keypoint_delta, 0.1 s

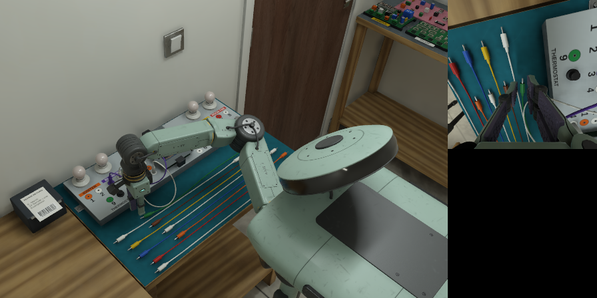R -207 1187 938, 0 100 0, -55 0 84, 18. Base. Camera 2112, 3 70 71, 100 -5 0

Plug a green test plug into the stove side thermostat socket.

R500504501500500498500500498 B500500500
